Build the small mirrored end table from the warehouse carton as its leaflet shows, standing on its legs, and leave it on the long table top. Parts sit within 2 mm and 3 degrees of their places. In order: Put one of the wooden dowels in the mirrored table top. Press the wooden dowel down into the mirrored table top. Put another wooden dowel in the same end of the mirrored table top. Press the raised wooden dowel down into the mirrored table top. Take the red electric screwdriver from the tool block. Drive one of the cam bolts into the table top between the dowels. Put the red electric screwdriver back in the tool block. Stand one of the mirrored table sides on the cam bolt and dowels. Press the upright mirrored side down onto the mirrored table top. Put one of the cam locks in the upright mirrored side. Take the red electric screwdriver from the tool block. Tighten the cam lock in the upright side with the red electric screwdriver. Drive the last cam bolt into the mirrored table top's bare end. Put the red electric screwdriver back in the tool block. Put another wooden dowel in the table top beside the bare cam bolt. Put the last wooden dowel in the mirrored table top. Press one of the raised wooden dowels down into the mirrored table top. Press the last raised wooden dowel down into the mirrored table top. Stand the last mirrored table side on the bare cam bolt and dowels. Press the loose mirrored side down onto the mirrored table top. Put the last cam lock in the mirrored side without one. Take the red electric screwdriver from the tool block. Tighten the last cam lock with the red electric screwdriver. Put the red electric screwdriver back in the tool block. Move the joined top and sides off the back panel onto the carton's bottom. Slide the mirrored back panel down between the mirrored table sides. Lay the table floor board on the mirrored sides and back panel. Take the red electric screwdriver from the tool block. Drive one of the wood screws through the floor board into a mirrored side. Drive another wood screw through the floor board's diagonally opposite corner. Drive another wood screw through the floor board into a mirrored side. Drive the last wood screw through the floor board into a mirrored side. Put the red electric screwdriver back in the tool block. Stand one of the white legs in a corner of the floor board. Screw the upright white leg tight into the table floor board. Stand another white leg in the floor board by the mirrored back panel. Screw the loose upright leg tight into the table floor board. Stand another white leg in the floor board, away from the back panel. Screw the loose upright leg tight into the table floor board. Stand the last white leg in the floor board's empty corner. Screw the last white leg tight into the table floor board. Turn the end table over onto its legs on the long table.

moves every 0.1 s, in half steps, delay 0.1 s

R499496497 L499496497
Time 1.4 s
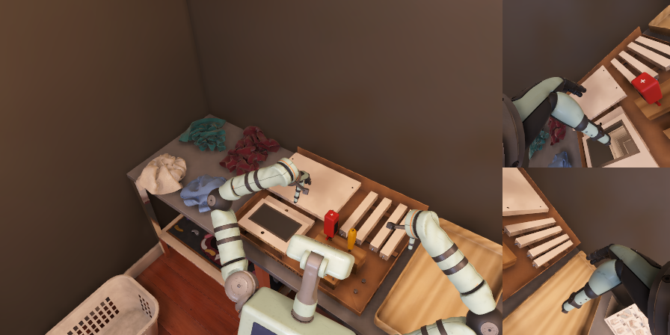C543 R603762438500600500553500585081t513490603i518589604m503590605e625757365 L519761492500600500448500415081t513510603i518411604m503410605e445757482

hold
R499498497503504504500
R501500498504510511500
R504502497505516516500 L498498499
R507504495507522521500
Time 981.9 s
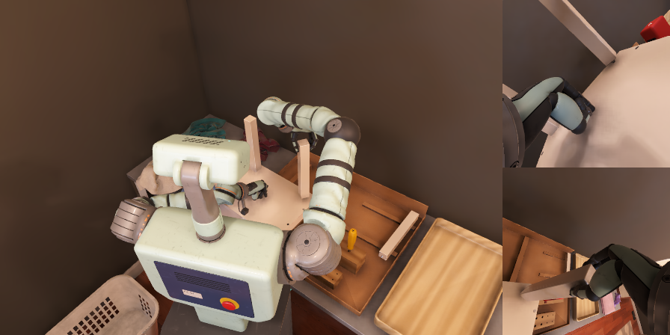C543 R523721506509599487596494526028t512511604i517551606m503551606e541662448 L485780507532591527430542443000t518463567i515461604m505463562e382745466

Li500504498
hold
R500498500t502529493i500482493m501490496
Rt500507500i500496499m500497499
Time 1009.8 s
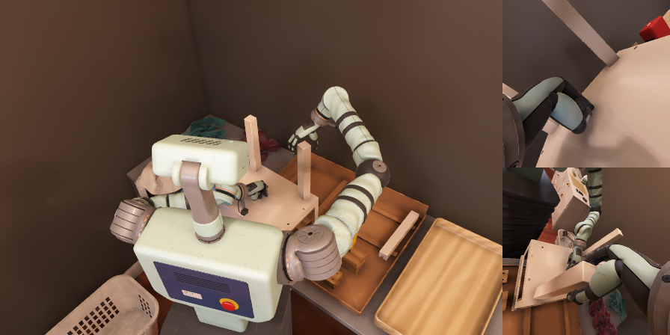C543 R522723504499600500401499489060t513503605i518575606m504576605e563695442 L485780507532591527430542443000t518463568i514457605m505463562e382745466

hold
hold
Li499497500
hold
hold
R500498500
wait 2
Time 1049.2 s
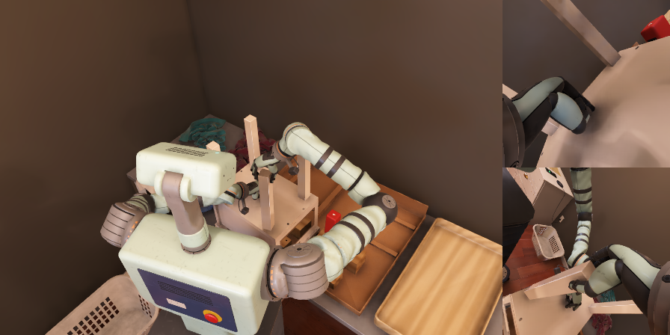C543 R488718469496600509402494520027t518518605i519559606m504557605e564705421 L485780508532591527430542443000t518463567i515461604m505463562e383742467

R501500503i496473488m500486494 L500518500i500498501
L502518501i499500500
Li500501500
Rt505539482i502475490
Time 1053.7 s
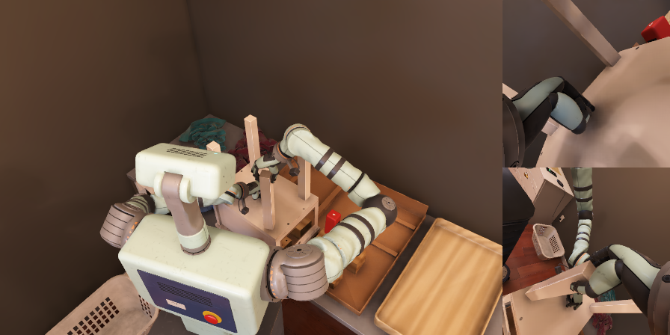C543 R489720469496600509402494520027t516518605i518558606m505558605e564707420 L485780508533591526430542443000t518463568i515461604m505463562e383742467

R500500500t503539482m499487495
hold
R500502500 Li500504498
hold
R500504500
Li500503498
Rt502539482i499474489
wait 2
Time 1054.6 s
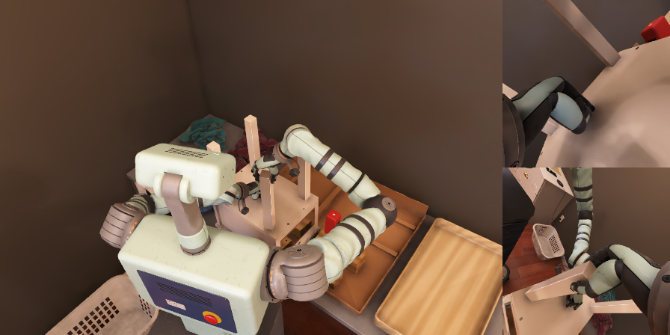C543 R489720469496599509402494520027t515518604i517558605m503558605e564707420 L485780508533591526430542443000t518463568i515461604m505463562e383742467

hold
Rt501535485i500477491m501488496
Rt500532487i500479492m501490496 Li500503498
R502502501t500530489i501481494m501490497 Li500503498
Rt501529490i501482494m500491497 Li500503498
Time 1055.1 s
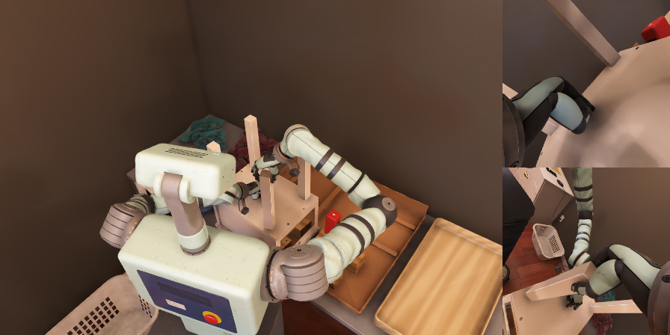C543 R489720469496600509402494520028t513518604i516559605m504558605e564707420 L485780508533591526430542443000t518463568i515461604m505463562e383742467

R500500500t501527491i501482495 Li500502498
Ri500483495m500491497 Li500502498
R501500503t501526492 Li500502499
R502498501i500484495 Li500501499
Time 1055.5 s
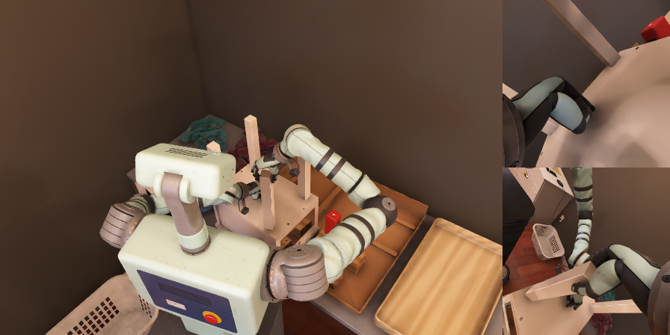C543 R489720469496600509402494520028t513518604i517559605m504558605e564707420 L485780508533591526430542443000t518463568i515460604m505463562e383742467

R502498501t500525492m500492497 Li500501499
R502498501 Li500500499
Li500500499
R502496501 Li500499499
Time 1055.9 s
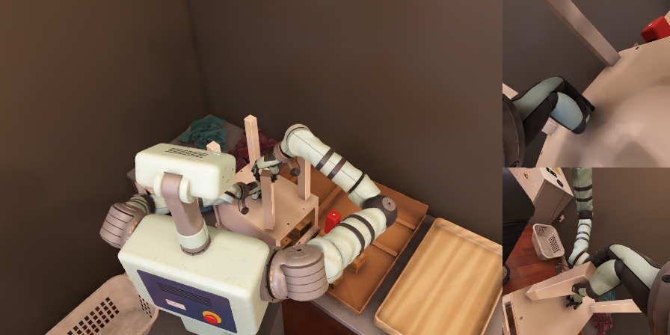C543 R489720469496600509402494520028t512518604i518558605m504559605e564707420 L485780508533591526430542443000t518463568i514460604m505463562e383742467

Li500499500
R502496501 Li499498500
R502494501t503525493i499485496 Li499498500
Li499497500
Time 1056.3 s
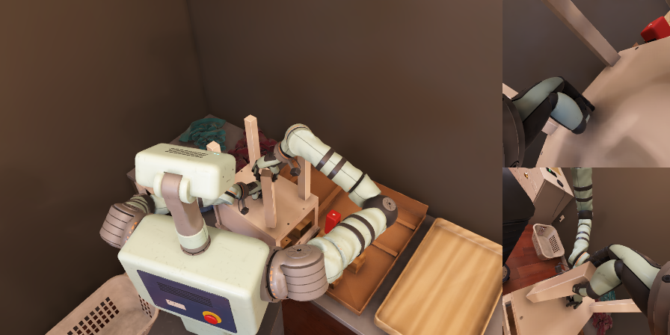C543 R490720469496600509402494520028t511518604i518558605m504559605e565707420 L485780508533591526430542443000t518463568i514460605m505463562e383742467

R502496501 Li499497500
Li499497500
Li499496500
Li499496500
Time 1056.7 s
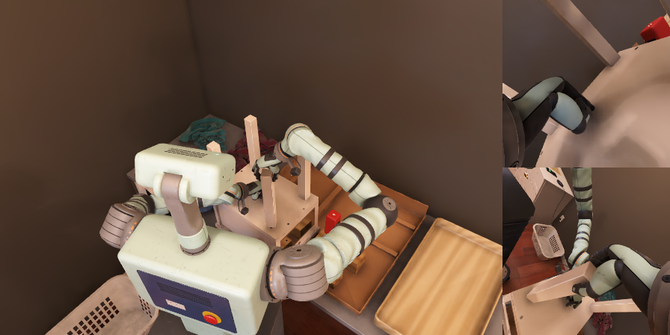C543 R490719469496600509402494520029t511518605i517559605m504559605e565706420 L485780508533591526430542443000t518463568i514459605m505463562e383742467

Rt504525492 Li499496500
Li499496500
Li499495500
Li499495500
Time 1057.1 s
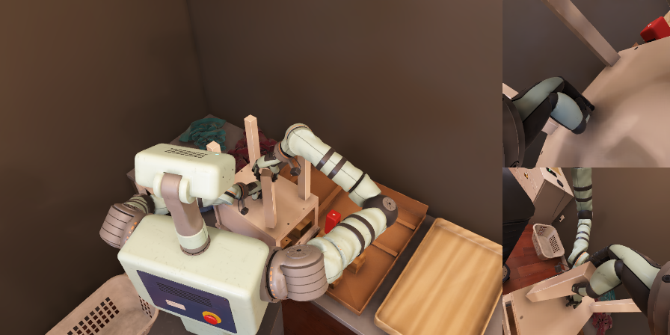C543 R490719469496600509402494520028t512518604i517559606m504559605e565706420 L485780507533591526430542443000t518463568i514459605m505463562e383742467

Li499495500
hold
Li499495501
hold
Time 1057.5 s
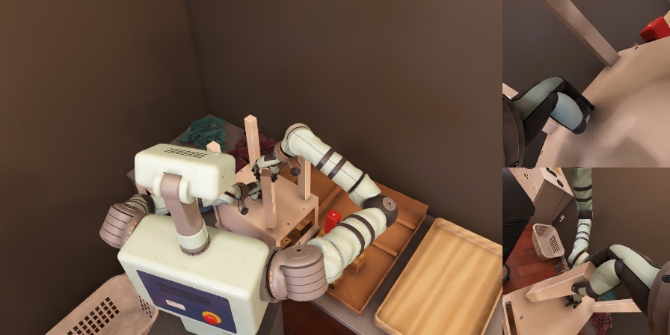C543 R490719469496600509402494520028t513518604i517559606m504559605e565706420 L485780507533591526430542443000t518463568i514458605m505463562e383742467

R501498498 Li499494501
Li499494501
Li499494501
R502496501 Li499494501
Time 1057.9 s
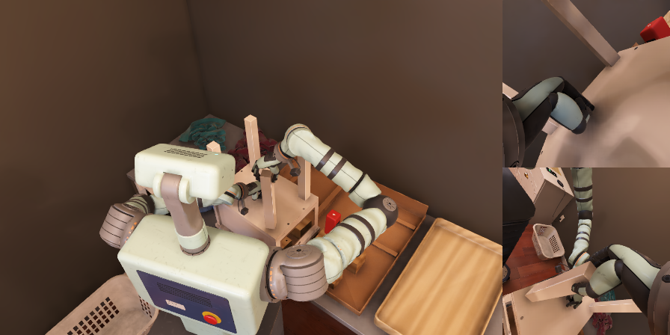C543 R490719469496600509402494520028t513518604i517559606m504559605e565707420 L485780507533591526430542443000t518463568i514458605m505463562e383742467

L501516503499500502500i499494501
R502498501 Li499494501
Li499494501
R502500501e497510501 Li499494501
